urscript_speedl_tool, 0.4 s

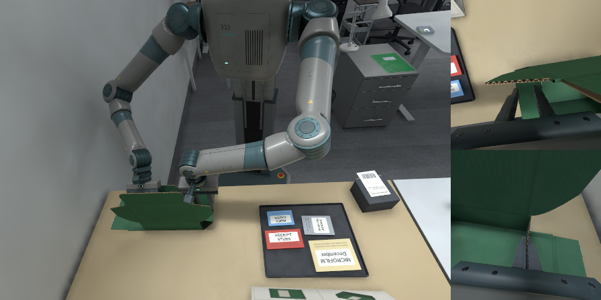R -405 864 411, -2 77 -63, -100 -1 2, 2. L -148 783 420, 0 100 0, -100 0 3, 40. Base. Camera 883, -7 74 67, 100 9 0

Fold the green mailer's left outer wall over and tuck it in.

speedl(in_tool([0.000, 0.000, 0.000, 0.00, 0.00, 0.00]), a=5) # right
rq_move(255) # right
speedl(in_tool([0.001, 0.049, 0.037, 0.01, 0.00, 0.00]), a=5) # left
rq_move(64) # left
set_base([0.000, 0.000, 0.000])
